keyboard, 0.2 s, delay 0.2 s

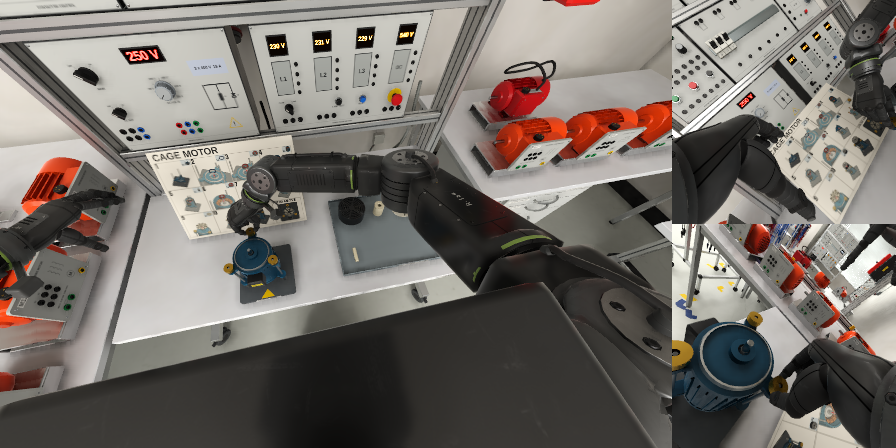R -236 545 294, 0 100 0, -94 0 -34, 8, tips 12 25 104, 13 54 106, 6 37 53, -8 34 48, -18 35 43. L -448 385 224, 10 91 41, -20 42 -88, 81, tips 13 10 103, 18 -89 104, 3 -90 105, -11 -90 102, -24 -88 86. Base. Camera 722, 0 87 50, 100 0 0

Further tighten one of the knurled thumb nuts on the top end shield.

R> e2 x8
